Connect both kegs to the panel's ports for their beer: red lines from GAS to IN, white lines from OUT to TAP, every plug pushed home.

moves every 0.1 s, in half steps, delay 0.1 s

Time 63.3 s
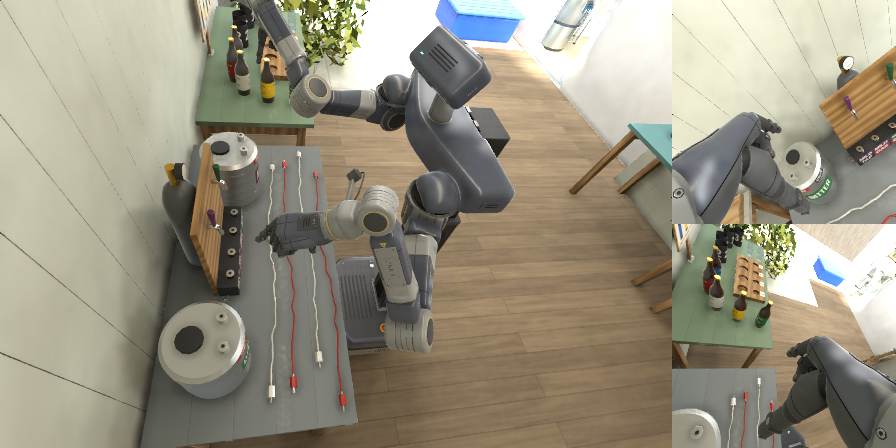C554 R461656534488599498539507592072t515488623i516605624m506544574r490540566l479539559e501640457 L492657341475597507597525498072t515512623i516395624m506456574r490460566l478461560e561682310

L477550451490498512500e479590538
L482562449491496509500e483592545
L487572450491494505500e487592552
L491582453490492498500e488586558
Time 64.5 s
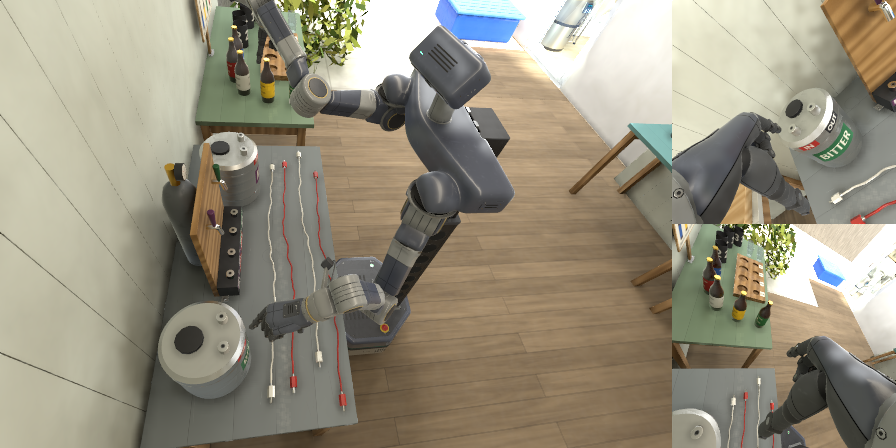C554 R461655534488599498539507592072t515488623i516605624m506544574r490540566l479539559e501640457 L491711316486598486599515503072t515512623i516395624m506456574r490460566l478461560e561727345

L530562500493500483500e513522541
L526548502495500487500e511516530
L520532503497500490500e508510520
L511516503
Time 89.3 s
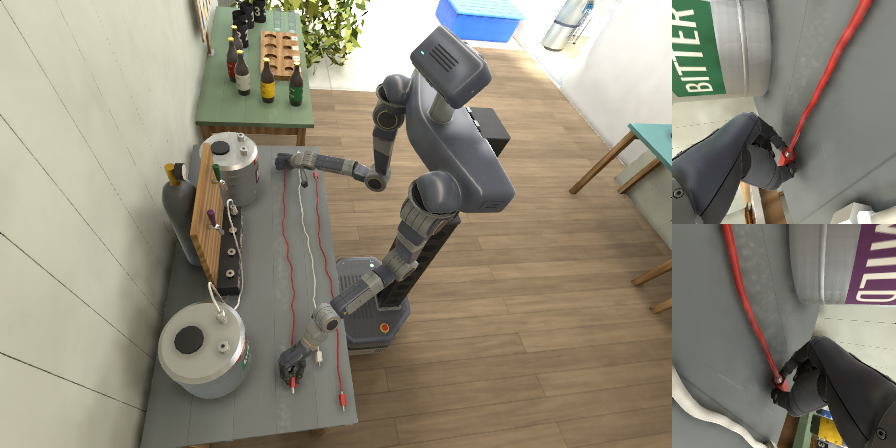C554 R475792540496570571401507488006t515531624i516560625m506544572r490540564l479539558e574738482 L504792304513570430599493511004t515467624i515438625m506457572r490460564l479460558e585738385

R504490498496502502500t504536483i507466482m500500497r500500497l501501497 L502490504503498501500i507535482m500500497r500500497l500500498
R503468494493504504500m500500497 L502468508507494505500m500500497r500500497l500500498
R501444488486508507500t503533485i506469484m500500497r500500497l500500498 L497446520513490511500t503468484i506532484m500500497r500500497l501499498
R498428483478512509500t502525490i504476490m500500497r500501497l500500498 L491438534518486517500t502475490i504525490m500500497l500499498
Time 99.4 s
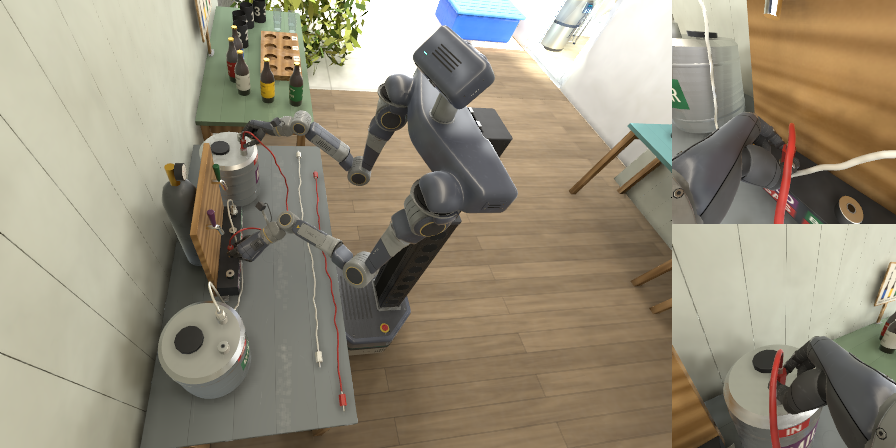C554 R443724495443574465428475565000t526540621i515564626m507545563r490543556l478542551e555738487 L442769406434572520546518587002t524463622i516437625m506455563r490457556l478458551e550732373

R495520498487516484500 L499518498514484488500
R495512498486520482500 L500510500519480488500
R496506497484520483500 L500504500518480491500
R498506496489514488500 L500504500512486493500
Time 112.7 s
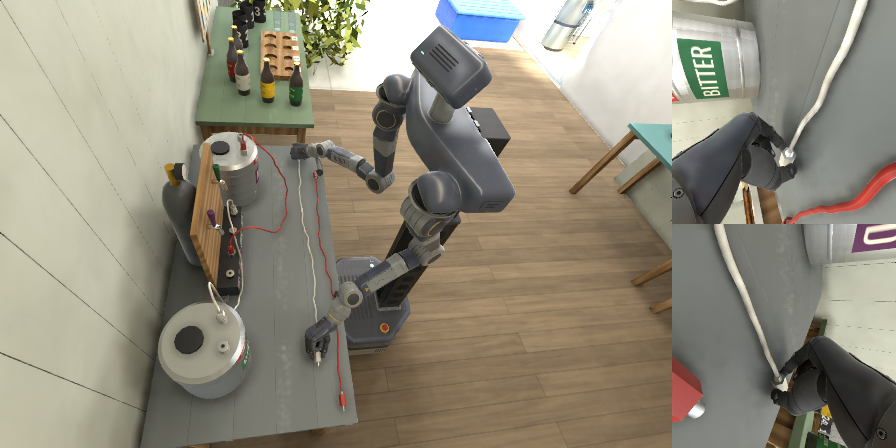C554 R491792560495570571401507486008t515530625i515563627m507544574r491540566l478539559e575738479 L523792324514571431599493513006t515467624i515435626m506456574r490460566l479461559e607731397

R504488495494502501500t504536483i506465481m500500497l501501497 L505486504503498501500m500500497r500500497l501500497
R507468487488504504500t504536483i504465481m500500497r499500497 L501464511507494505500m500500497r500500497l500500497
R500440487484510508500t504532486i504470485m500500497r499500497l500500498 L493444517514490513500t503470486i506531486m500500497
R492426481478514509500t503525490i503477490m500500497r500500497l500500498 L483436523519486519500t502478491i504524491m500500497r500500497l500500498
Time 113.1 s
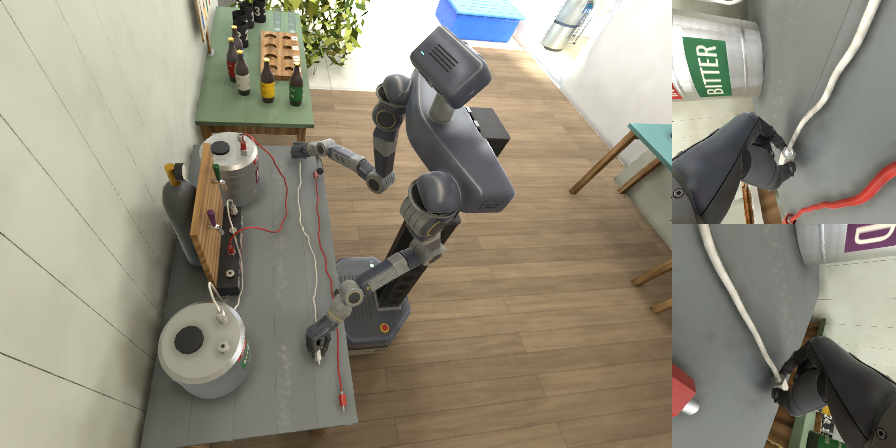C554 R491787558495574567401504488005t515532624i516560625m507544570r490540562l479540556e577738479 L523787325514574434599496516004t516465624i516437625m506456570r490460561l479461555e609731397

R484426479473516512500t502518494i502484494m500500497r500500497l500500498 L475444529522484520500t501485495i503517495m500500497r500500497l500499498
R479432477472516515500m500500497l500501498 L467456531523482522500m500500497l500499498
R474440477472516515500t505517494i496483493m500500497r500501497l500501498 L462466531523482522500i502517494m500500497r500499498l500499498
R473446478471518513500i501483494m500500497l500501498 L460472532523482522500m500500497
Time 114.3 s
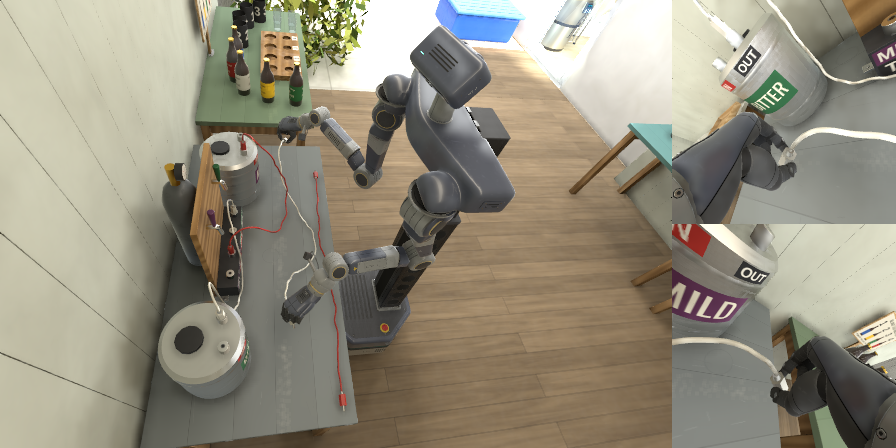C554 R473752542483598514408479532006t517532624i517561626m507545563r490543556l478542551e561738485 L497770348488597480578522558006t516467624i516437625m507455563r490457556l478459551e599735392

R474454480471516513500 L460486535521482523500
R471454479472516515500 L458486536523484522500
R471456479473516514500 L459486533523484522500
R473456478473516514500e478496514 L459486533524482524500
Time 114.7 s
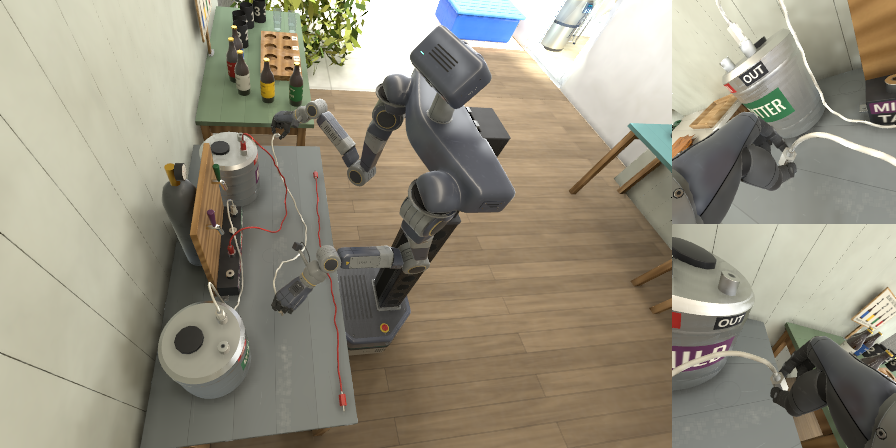C554 R467744538475597498414479546006t517532624i517561626m507545563r490543556l478542551e556738487 L488767356475596492567523570006t516467624i516437625m507455563r490457556l478459551e596736389

R474454476471518513500 L458486536524482524500
R474454477471518513500 L460486535523482522500
R473456478472516515500 L460486535523482522500
R473456478472516515500 L458486536524482524500
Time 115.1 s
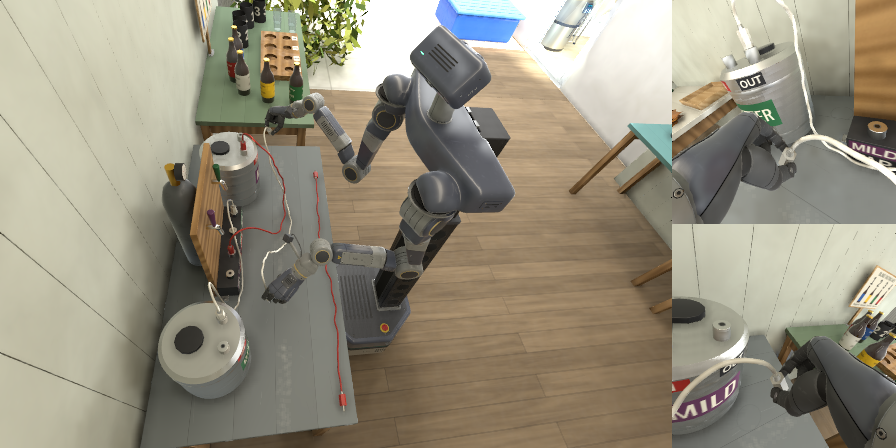C554 R461734532464591482423482561006t517532624i517561626m507545563r490543556l478542551e551737489 L478764364459591504553520582006t516467624i516437625m507455563r490457556l478459551e591738385

R473456478472516515500 L458486536524482524500
R474456477472518515500 L460486535523482522500
R474456477472518515500 L461488534525482521500
R474458477473516512500 L461488534523484522500
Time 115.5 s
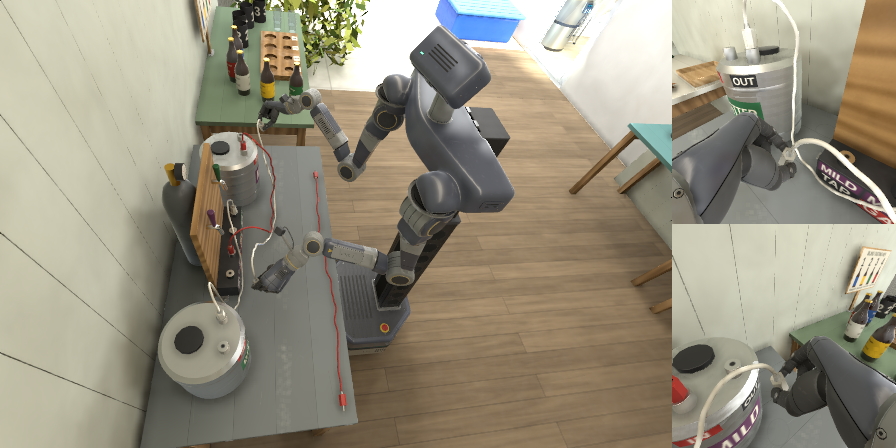C554 R453723526449580467435489575006t516531624i517561626m507545563r490543556l478542551e545735490 L466760373441580513536512592006t516467624i516437625m507455563r490457556l478459551e582739378

R477464478476514510500 L464488530520486521500
R482470483479512511500 L468490526518488517500
R486474487484508508500 L476492519514490513500
R490480489489506506500 L485494515509492509500
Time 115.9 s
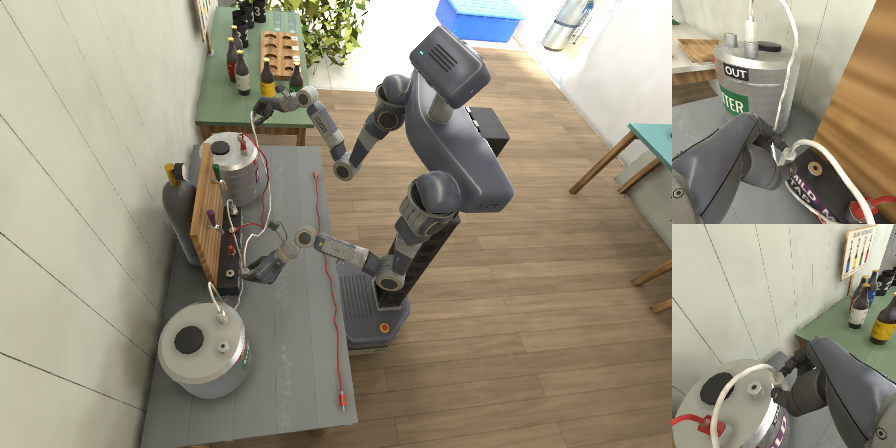C554 R447715522439568460443498582006t516532624i517561626m507545563r490543556l478542551e541734489 L458758380429569517526503597006t516467624i516437625m507455563r490457556l478459551e574738375

R496490493493504504500 L493496508507496505500
R501496497 Lt503483494i502515495
hold
hold
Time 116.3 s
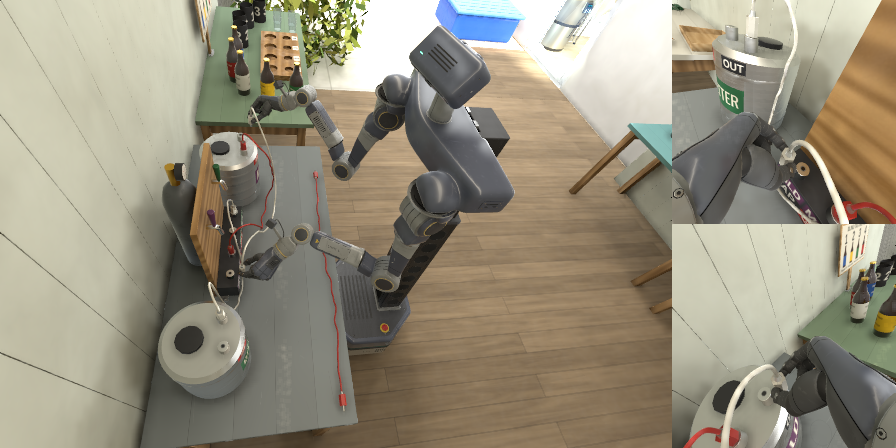C554 R446713521437565458445500584006t516532624i517561626m507545563r490543556l478542551e541734489 L456757381427566518523499597006t517467624i516437625m507455563r490457556l478459551e573738374

hold
hold
hold
Lt500483494
R494500494502500499500 L492500502499498498500
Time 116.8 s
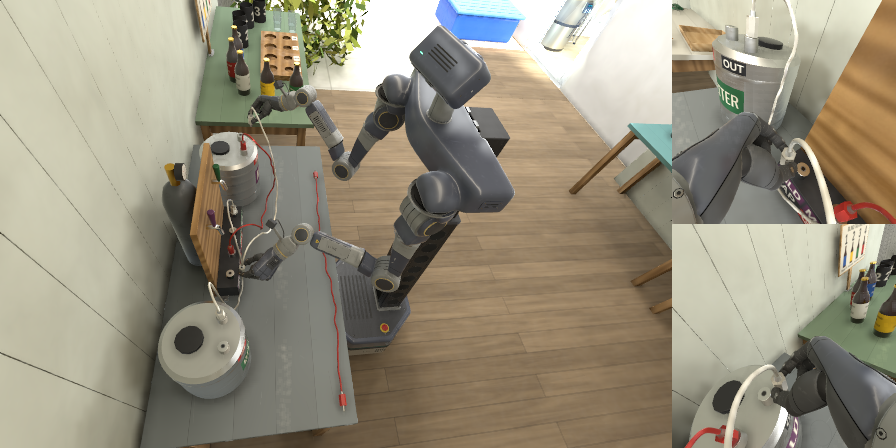C554 R446713521437566458445500584006t516532624i517561626m507545563r490543556l478542551e541734489 L456757381427566518523499597006t517467624i516437625m507455563r490457556l478459551e573738374

R477502483502500495500 L472504508498498492500
R464506474503500492500 L457508509497500486500e425484474
R457508471504500491500t503518494 L451510510497502486500t501481493i502517494e420478477
R465510476503500494500 L459510508498500488500
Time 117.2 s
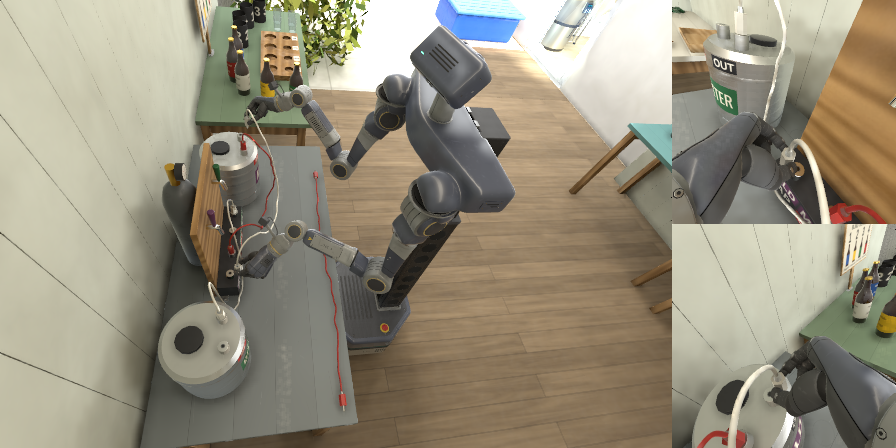C554 R441714518439568459445501584006t516532624i517561626m507545563r490543556l478542551e538733488 L451759383430570516522500597006t517467624i516437625m507455563r490457556l478459551e564736371

R480512483503500496500 L476512506500500491500
R493512490 L490510503
R500506496 L498504501t501483494i503515495
L502500499500500500500
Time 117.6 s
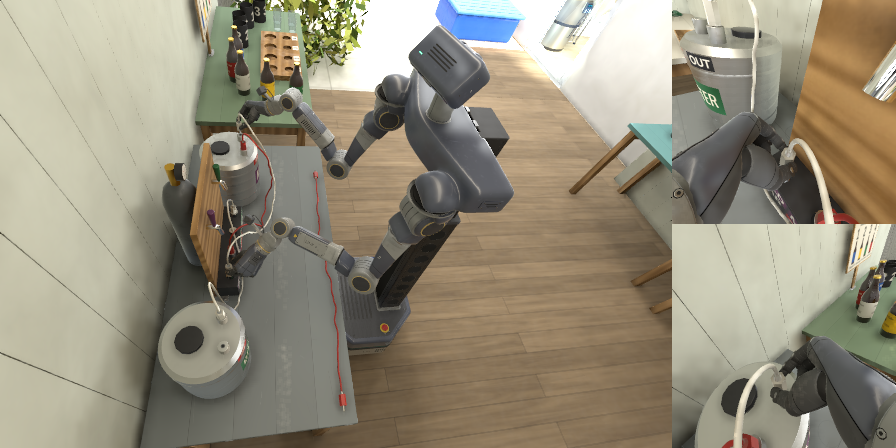C554 R435718514442571461445501584006t517532624i517561626m507545563r490543556l478542551e535732488 L444762384435575516522499597005t517467624i515437625m507455563r490457556l478459551e554733369

L502498499
hold
hold
hold
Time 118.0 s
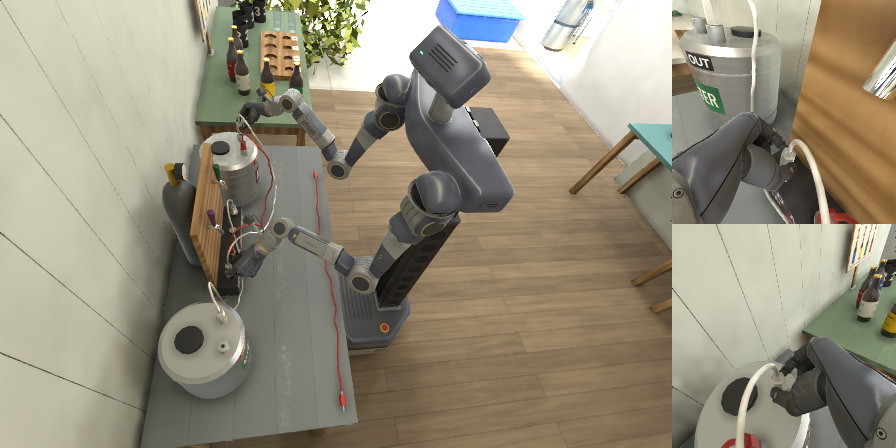C554 R435718514442571461445501584006t517532624i517561626m507545563r490543556l478542551e536732488 L444762384435575515522499597006t517467624i516437625m507455563r490457556l478459551e554733369

R504496500
hold
hold
R502498499499500498500
hold
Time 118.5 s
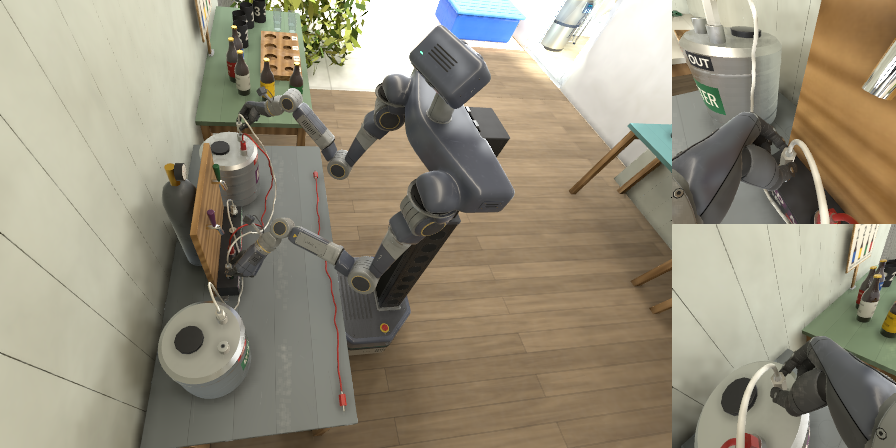C554 R436718514442571461445501584006t517532624i517561626m507545563r490543556l478542551e536732488 L444762384435575516522499597006t517467624i516437625m507455563r490457556l478459551e554733369

hold
R503504501 L503502501
R504508503 L501506502
R504512503 L501510502
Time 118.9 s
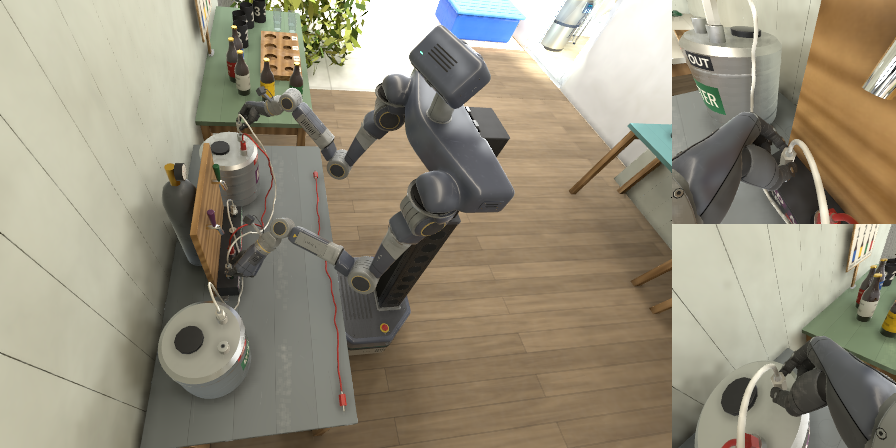C554 R435718514442571460445502584006t517532624i517561626m507545563r490543556l478542551e536732488 L444762384435575516522499597006t517467624i516437625m507455563r490457556l478459551e554733370

R502512499 L503512501
R502512499 L504514498
R502512499 L502514499
R504510498t500518494 L502510499
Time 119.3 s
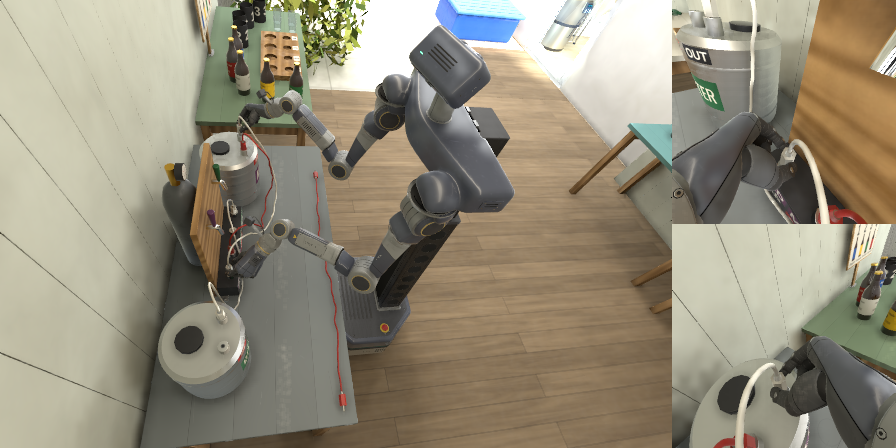C554 R435721515442571460445502584006t518532624i517561626m507545563r490543556l478542551e537732487 L444765384435574516523499597006t517467624i516437625m507455563r490457556l478459551e554733370

R502508499t500521493i502480492 L502508499t500479492i502519493
Rt500525491i503476490 Lt501475490i503523491
Rt501528489i504473488 Lt501472488i504526489
Rt501531486i506470485 Lt502469486i505529487
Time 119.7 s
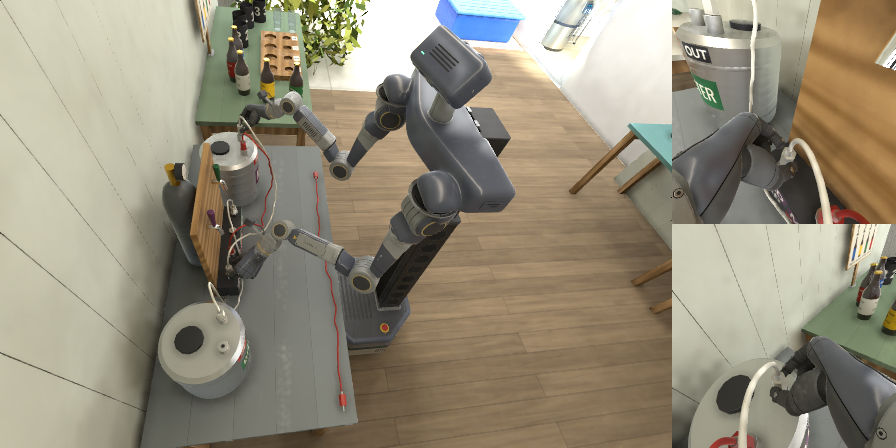C554 R436721515442571460445502584006t518532624i516561625m507545563r490543556l478542551e537733487 L444765384435574516523499597005t517466624i516438625m507455563r490457556l478459551e554733370

Rt501533484i506467483 Lt502466484i506531485
Rt502535483i507465482 Lt502465482i507533483
hold
R503514496505494502500t502537481i508463479 L504512500496506500500t502463480i507536481
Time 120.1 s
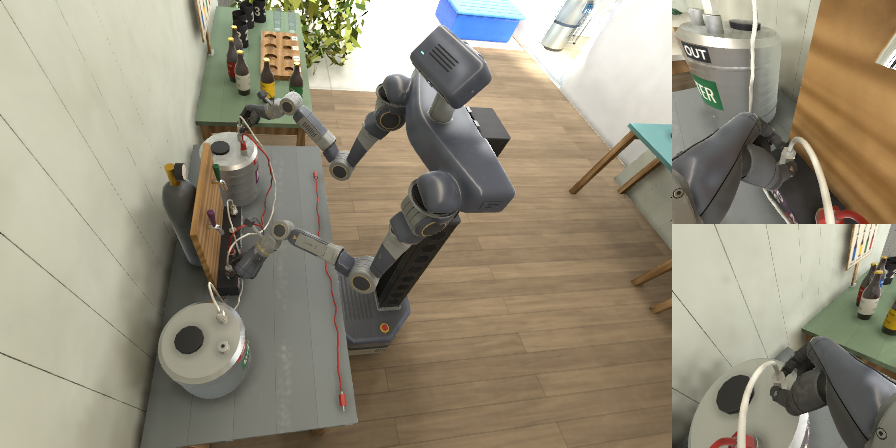C554 R436721515442571460445502584005t518533624i515560625m507545563r490543556l478542551e537733487 L444765384435574515523499597004t518465624i515438625m507455563r490457556l478459551e554733370

R503524494513486507500t502538480i508462478 L505522497488516502500t503463480
R506530494516480509500 L505530497481522503500i508537480
R505534497519476510500t500537480 L508534498479524502500t501463480
R504540498518476509500 L507538501479524502500
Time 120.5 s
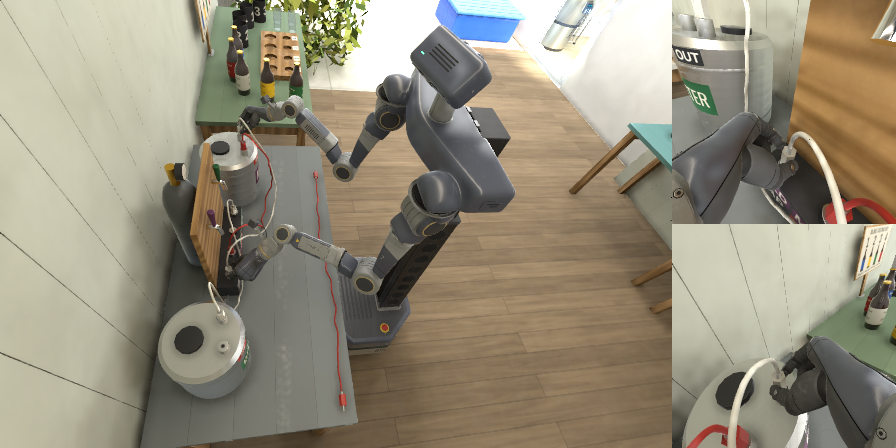C554 R436723514441570461438492578004t520534624i516561625m507545563r490543556l478542551e542734488 L444767384434574516532508594003t521465624i516438625m507455563r490457556l478459551e557734369

R502546499516480505500t499536481i508461477 L505542502482520500500t498465481
R499546498512486501500 L505542502487514498500
R499544498507492496500 L504540500
R496536497497502490500t495531483 L503532501503496492500
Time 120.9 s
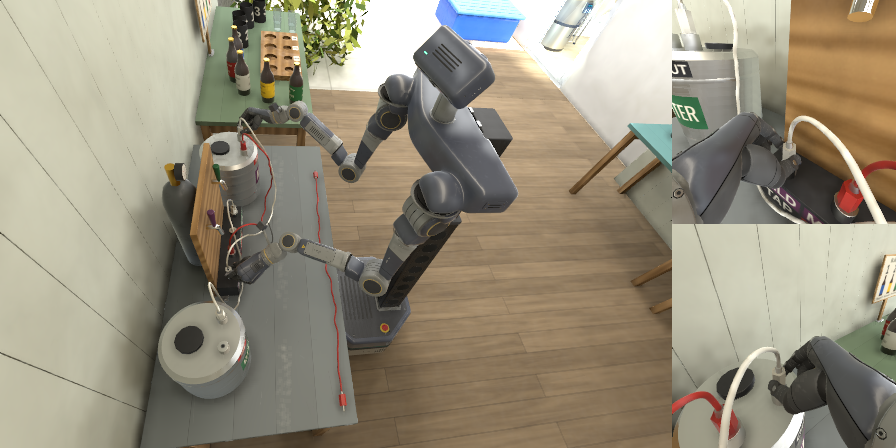C554 R437724514439569461429475566001t526539622i515564626m507545563r490543556l478542551e547736488 L444769384433573516545523586000t528461622i515437625m507455563r490457556l478459551e562736369

R496524497487512484500 L501522502512484489500
R495516498483518480500 L501514502519480488500
R495510498483518482500 L501506502519480490500
R499508498488514486500 L501506502514484493500
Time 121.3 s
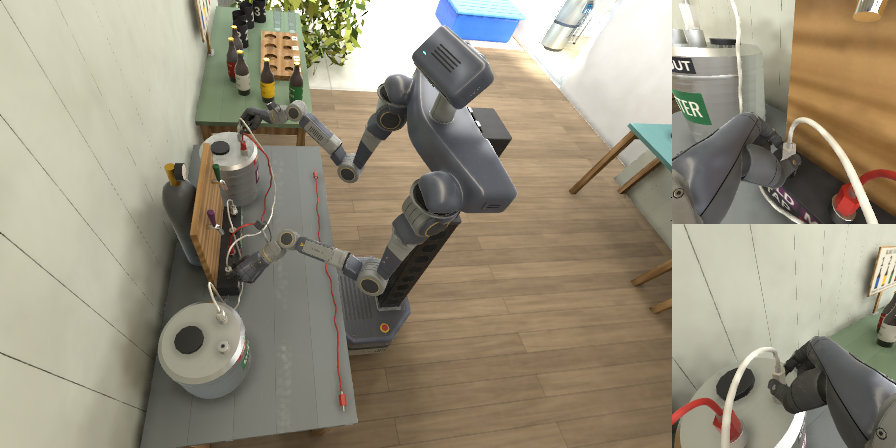C554 R436724514440570461433484573001t526539622i515564625m507545563r490543556l478542551e545735488 L444769384434574515539516591000t527461622i515437625m507455563r490457556l478459551e560735369

Rt497533482i509459478 L501508502509492495500
L503508501
Lt497466481
Rt498532484i508461480 Lt498468483i507536481
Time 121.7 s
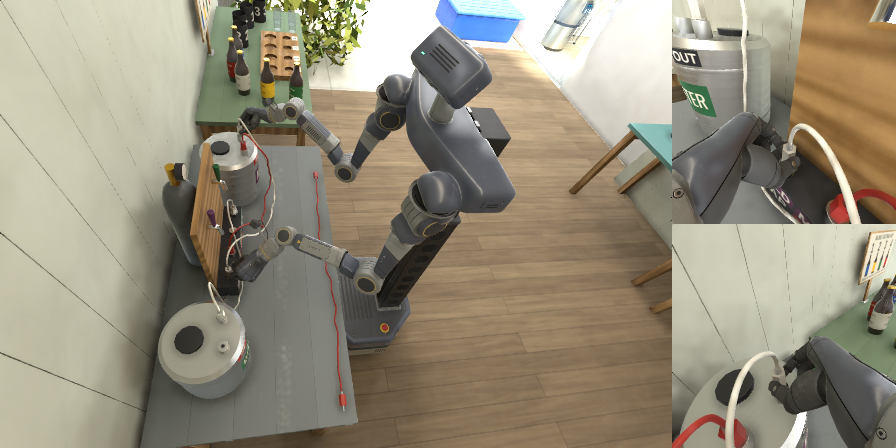C554 R436724514441571461437490577002t524537622i515563625m507545563r490543556l478542551e543735487 L444768384435574515533509594001t525462623i515437625m507455563r490457556l478459551e558735370

R500510500t498516494i503480493 L503510501t498483493i503519493
R499506498t500500499i500501500 L502512499t499500500i500500501
R501506497t500499499i500502500 Lt500501500i500498500
Rt500498500i500503500 Lt499502500i500497500
R502502499t499497500i500503500 Lt499503499i500497499
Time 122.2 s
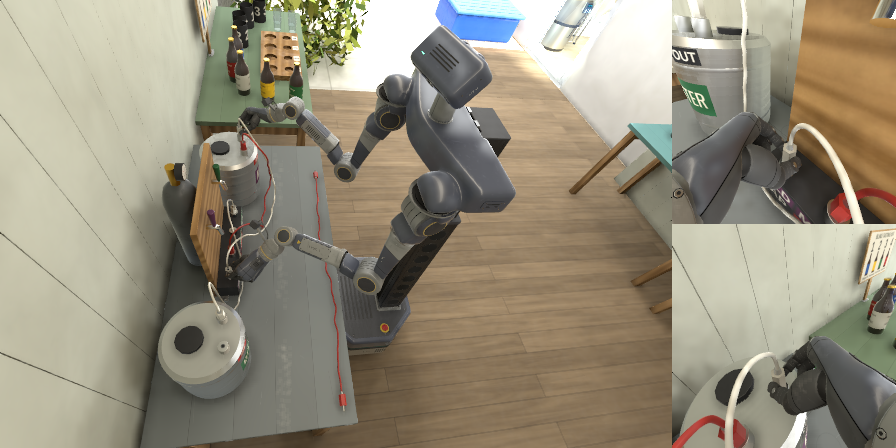C554 R436724514442571461437491577005t525535622i515565626m507545563r490543556l478542551e542734488 L444769384435575516533509594004t526464623i515435626m507455563r490457556l478459551e558735370

Rt497494501i500504500m500499503r500498502l500499502 L502500499t496508501i500496500m500501503r500501502l500501501
Rt493492502i500501500m500499506r500499504 Lt492509501i500498500m500501506r500501504l500501503
Rt490492502r500498507l501498505 Lt489509501i500501500m500500507l501503504
Rt493496501i500499500m500500506l501497504 Lt493504501i500501500m500500506r500501506l501501505
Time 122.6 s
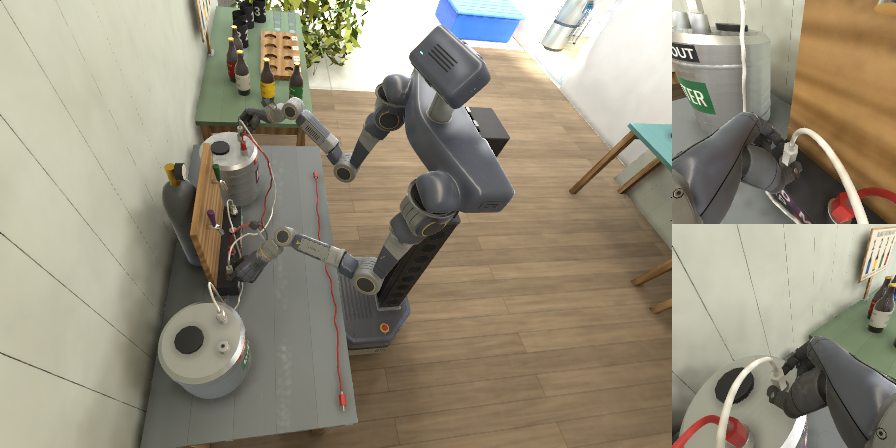C554 R436725514442572461437492577012t522529623i515569626m507544566r490542557l478541552e542735487 L444770384436575516533508594013t522471624i515431625m507456565r490458558l478459552e558735370

Rt497499500m499501504r500499503l501498505 Lt497500500m500500505
R502486499499504498500t500501500r500500502l501499504 L502484499502498499500m500501504r500501505l501500503
R502466499497508495500m500500502r500500502l501500502 L502462499506492499500t500499500m500500502r500501503l500500502
R502454499494508494500m500500502r500500502l500500502 L502450499509490500500m499500502r500500502l500500502
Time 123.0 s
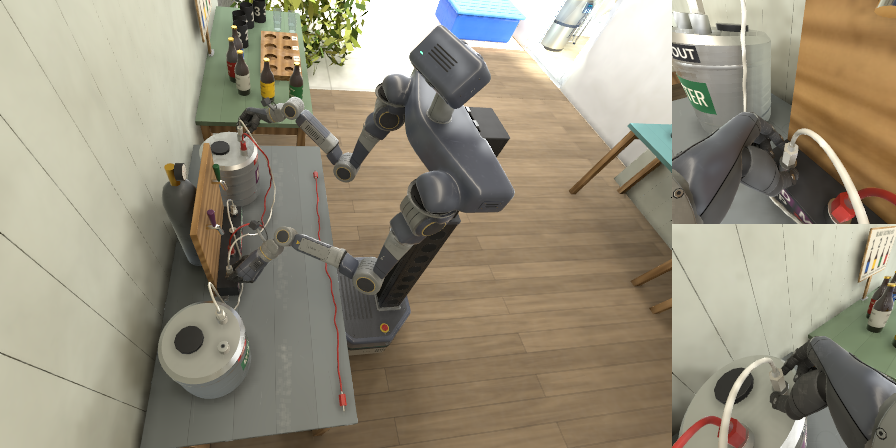C554 R436723514442572462439493579016t515525624i515568626m506544572r490541563l479539559e540734488 L444767384436575516531507595015t515475624i515432625m507457573r490459565l479461558e557734370

R500456500494508494500r500500502 L502452499508490498500r500500501e481492494
R500470500497506495500m500500502 L502468499e483494493
R502486499 L502486499
hold
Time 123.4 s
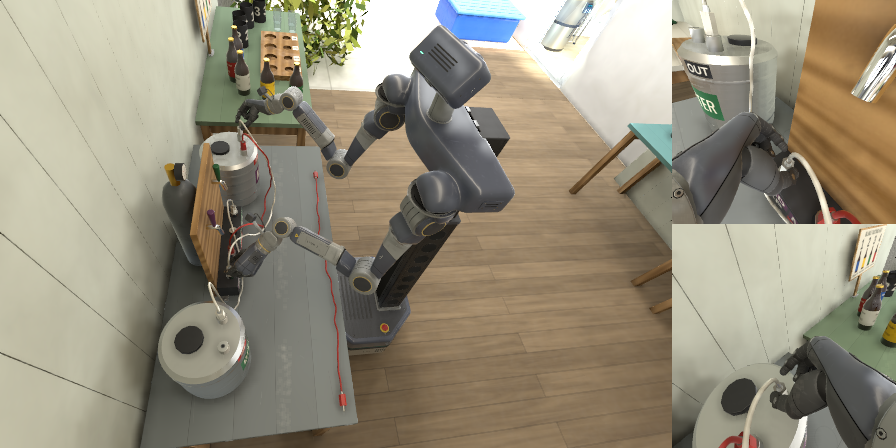C554 R436715514443573462443497582015t515526624i515568626m506544573r490541565l478539560e534731488 L444759384435575515526503597015t515475624i515432625m506457574r490460566l479461559e555733369

hold
Rt500501500i500499500 L502500499
R502502499t500509500i501490500 L499502498t499491500i500508500
R499504498t500506499i500494499l501500499 L499504498t500495499i500504499
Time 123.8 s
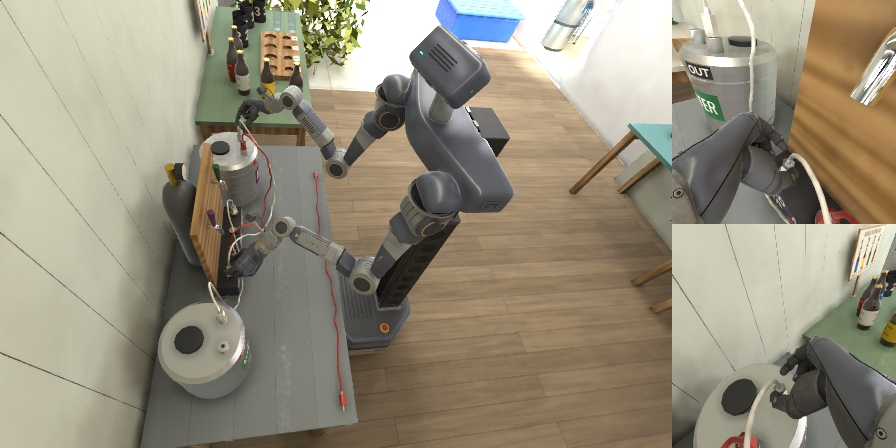C554 R436715514443573462443498582012t515528624i515566626m506544574r490541566l478539560e534731488 L444759384436575515526503597013t515473624i515433625m506457574r490460566l479461559e554734369

R501504497t502521494i503479493m500500498r500500498l501501498 L500504500t502480494i503519494m500500498r500500498l500500499
Rt500504500i500496500m500499500r500500501l501500500 Lt500497500i500504500m501500500r499500500l500500501
R502498499t500495501i500500502 Lt499501502i499499502r500500501
Rt500502500i500499500m500499500r500500501l500500501 Lt499508502i499497503m500500501r500500501
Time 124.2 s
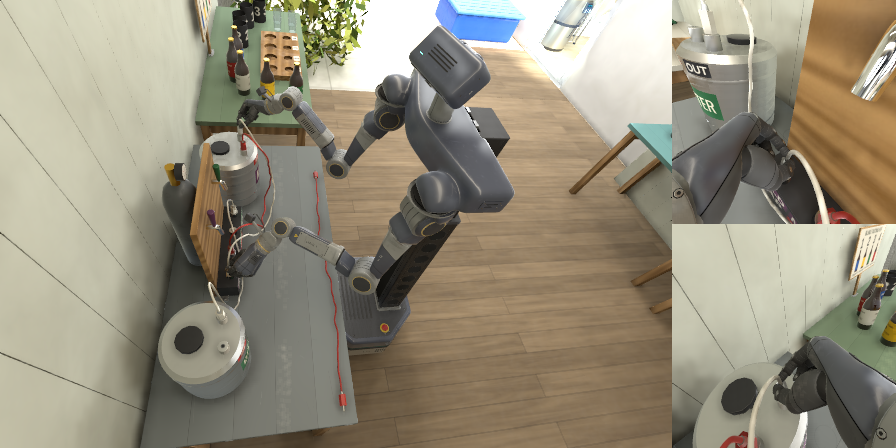C554 R436716514443573462442498582000t516536624i516556624m506543574r490541565l479539559e534731488 L444760384435575515526503596000t516464623i516443624m506457573r490460565l478461559e554733369

Rt500507498i501494498m500500498r500500498l500500499 Lt500498499i500503499l501500500
Rt500510498i501493498l500500498 Lt502476491i504523490m500500498r500500498l501500498
Rt500509498i501494498m500500497r500500497l500500497 Lt500496500i500502500m500500501r500500499l501500500
Rt500509497i501493497m500500497r500500497 L502498499t500497500i500502500m500500499l500500499
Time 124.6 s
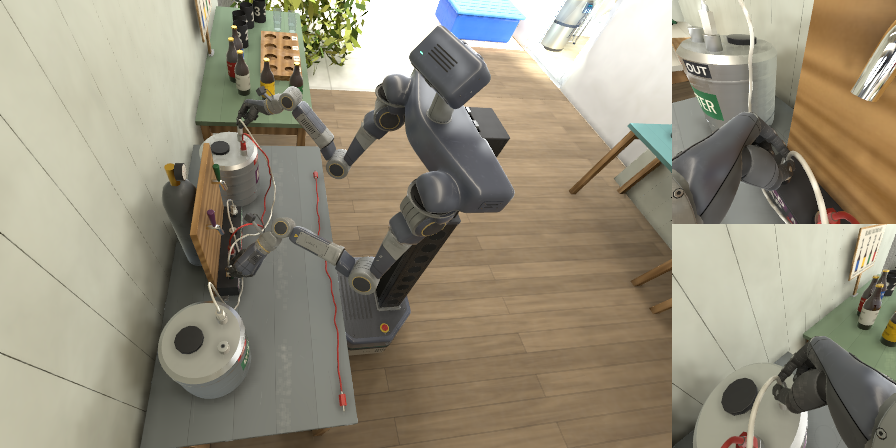C554 R435716514443573462442498582000t516536624i516555625m506543572r490541564l479539558e534731488 L444760384436575515526503596000t515463623i517445624m506457573r490460565l479461559e554733369

Rt500506498i501496498l500501498 Lt500497499i500503499r500500499
Ri501496499 Lt501495498i501505498m500500498r500500498l500500498
Lm500500498
Li501505499m500500498
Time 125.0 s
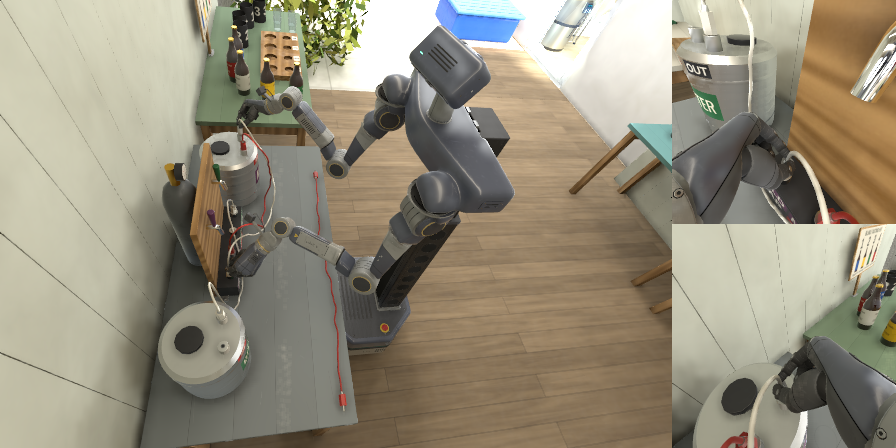C554 R435716514443573462442498582000t516537624i517555625m507543570r490541562l478540556e534731488 L444760384436575515526503596000t515464623i516445624m506457572r490460564l479461557e554733369

R502504499 L502502499r500499499
R502514499m500500499 L502512499m500500499
R504524500t500507498i500495498r500501499 L504524498l500499499
R503536501i500494498l500500499 L504536500m500500499r500500499
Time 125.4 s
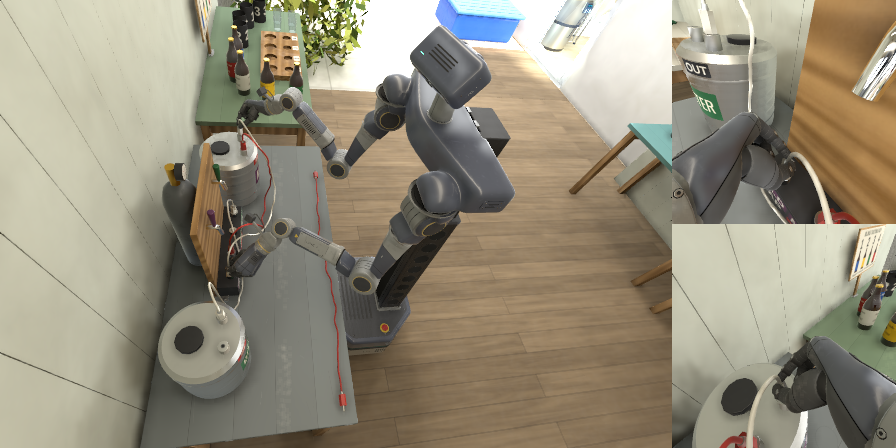C554 R436717514442573462443497582000t517536624i517555625m507543569r490541561l478540556e536732488 L444761384435574515526503596000t516465624i517446624m506457571r490459563l479461557e555733369

R500544500t499509497i501492497m500501498r500501498 L504546498501498497500t499493499
R497552499t499510497i501491497l500501498 L504550498t498492498i500506498m500500499r500500499
R497558499t498511497i501490497 L503550501t498490497i500507497m500500498r500500499l500500499
R496556500t498512496i501489496m500500499r500500499 L504550503t498489497i501508497r500500498
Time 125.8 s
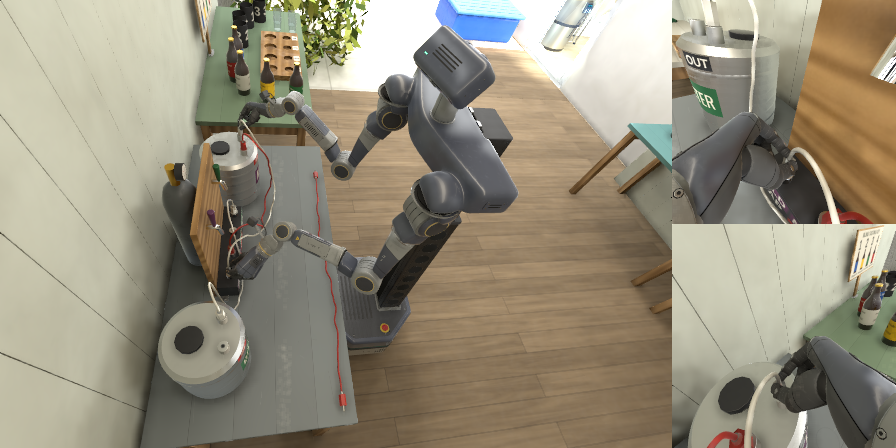C554 R436719514440571463443494582000t519537624i517556625m507544567r490542560l478541554e538733487 L444763383432572515526504597000t518465624i517446624m506456569r490459562l478460556e555734369

R497550499t497513496i501488496 L504548503t498488497i501509497m500500498l500500498
R496536497t497515495i501487495m500500499r500500499l501500499 L502534504t498487496i501510496r500499498
R495524496i502486495m500500498r500501499 L500522504t498486496i501512496
R495512496t498516494i502485494r500501498l500500499 L500510504t498485495i501513495m500499499
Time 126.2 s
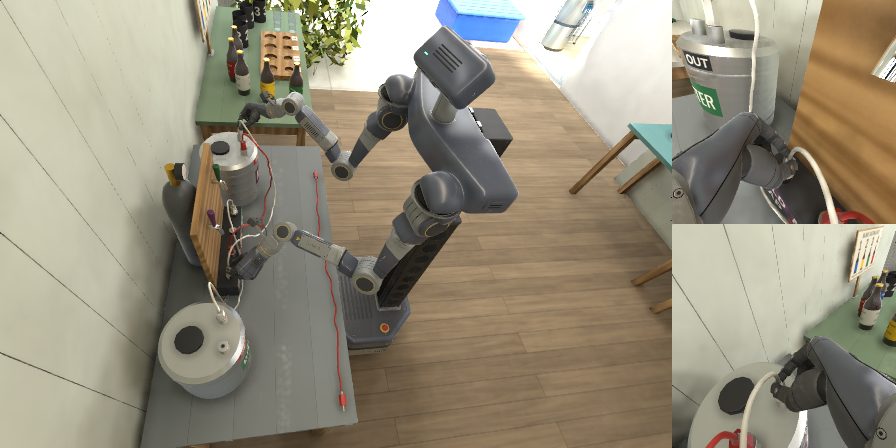C554 R436719514440571463443495582000t519537624i516556625m507544566r490542559l478541553e538733487 L444763383433573515526504597000t519464624i517445624m506456568r490459560l478460554e555734369

R498506496m500500498l500501498 L500504504i502514494m500499498r500500499l501499499
Rt498514495i502487495m500501498r500501498 L500504504t499483494i502516494r500500498
R501506497i502488495 L502504504m500500498r499499498l500499498
Rt498513496i502488496 Lt499485494i502515494m500500498
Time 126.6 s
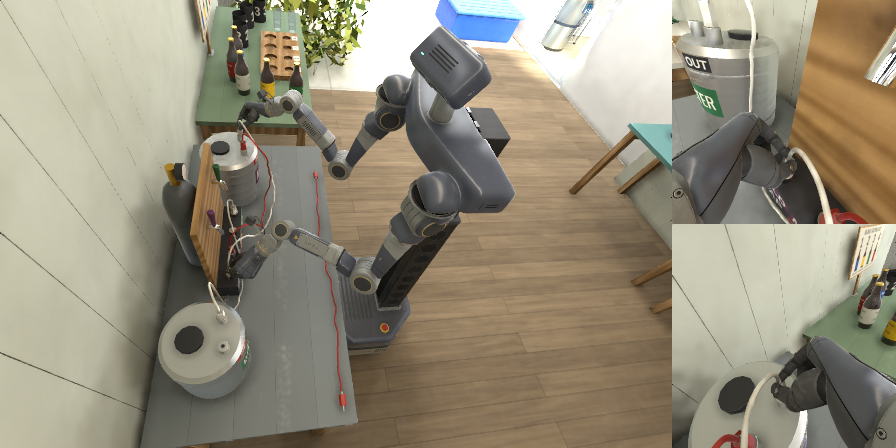C554 R436718514443573463443497582000t519537624i517556625m507545564r490543557l478542551e536732488 L444763383435574515525503597000t517464624i516445625m507455566r490458558l479459553e555734370

Rt498512496i502489496m500500499 Lt499487495i502513495m500500498r500499498l500499498
Ri502489496 Lt499488496i502511496
Lt499490497i502509497m500500498
Rt498510497i501490497 Lt499491497i501508497
Ri501491497 Lt499492498i501507498
R504506498t497504498i500496498m500500502r500499501l501499501 L504506503t498497499i500502499m500500502r500501502l500501501
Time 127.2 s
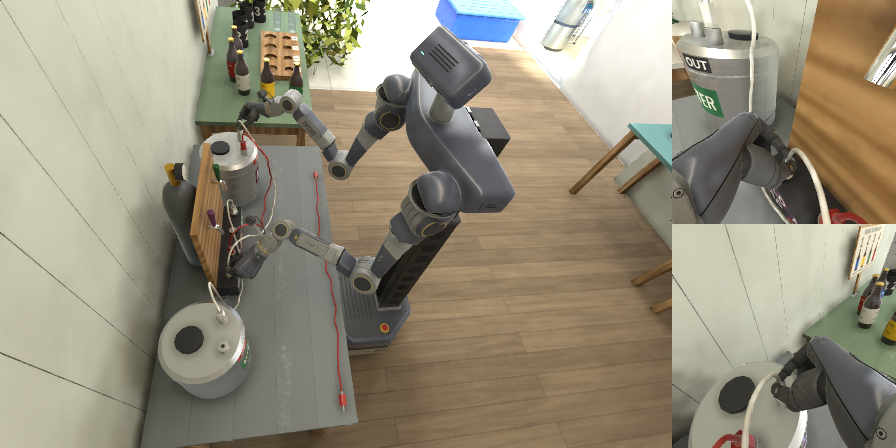C554 R436718514443573463443497582000t518536624i516556625m507545563r490543556l478542551e536732488 L444763383435574515525503597000t517464624i516445625m507455563r490457556l478458551e555734370

R504506500t497494500i499507500m500499504r500498505l501497503 Lt498506500i499492500m500501507r500503504l501501503
Rt497487500i499514500m500497508r500499506l501498507 L505506502t498512500i499486500r500502508l501503506
R505506502t498486501i499515501m500499508r500499504 Lt498513500i499485500m500501508r500501507l501502507
Rt498488500i499512500r500500502l500500504 L505500502t499511500i499488500
R508496503t499496500i499504500m499501504r500500502 L509496500t500504500i500496500
